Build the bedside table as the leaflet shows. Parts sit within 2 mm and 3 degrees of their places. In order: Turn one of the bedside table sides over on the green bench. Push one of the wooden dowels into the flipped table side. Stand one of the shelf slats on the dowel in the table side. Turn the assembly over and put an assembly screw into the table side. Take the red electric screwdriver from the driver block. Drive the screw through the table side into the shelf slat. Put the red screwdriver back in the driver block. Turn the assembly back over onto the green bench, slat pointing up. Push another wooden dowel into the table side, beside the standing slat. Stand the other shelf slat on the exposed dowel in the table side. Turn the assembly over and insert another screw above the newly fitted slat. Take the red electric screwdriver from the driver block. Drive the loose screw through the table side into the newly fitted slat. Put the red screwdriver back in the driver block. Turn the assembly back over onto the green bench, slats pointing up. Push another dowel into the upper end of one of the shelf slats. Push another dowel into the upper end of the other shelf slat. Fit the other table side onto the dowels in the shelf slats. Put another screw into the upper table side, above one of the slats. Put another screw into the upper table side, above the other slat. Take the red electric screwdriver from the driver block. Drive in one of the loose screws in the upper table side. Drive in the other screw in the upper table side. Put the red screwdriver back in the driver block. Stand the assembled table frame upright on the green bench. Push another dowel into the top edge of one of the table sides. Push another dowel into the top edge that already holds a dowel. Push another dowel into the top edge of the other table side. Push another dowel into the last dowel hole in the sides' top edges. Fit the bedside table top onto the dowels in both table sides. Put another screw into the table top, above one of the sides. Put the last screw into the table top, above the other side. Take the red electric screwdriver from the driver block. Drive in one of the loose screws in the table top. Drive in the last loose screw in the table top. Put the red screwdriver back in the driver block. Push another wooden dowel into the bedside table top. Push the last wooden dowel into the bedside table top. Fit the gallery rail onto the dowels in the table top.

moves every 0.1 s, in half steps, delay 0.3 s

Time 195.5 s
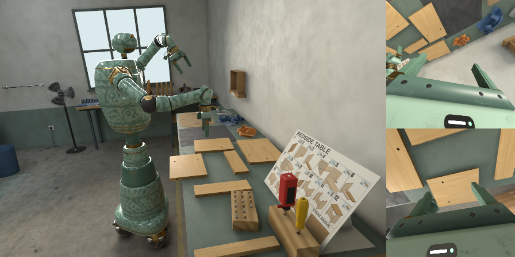C519 R511607533497600500508501400095e442558517 L488525632550587503549468581110e438473698

R457552537471472478460
R448560545467468473467
R443560549466466468500
R440556552465466466500
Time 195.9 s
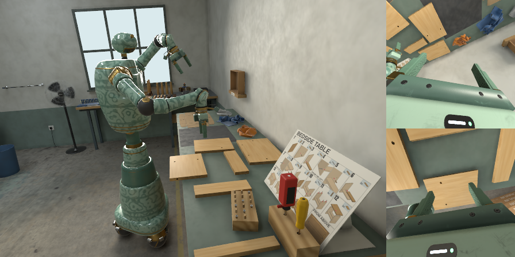C519 R507612537505599490518489402068e438560515 L488525632550587503549468581110e438473698

R435554553463466465500
R433550554463470463500
R428542555463476465500
R423538553463480465500
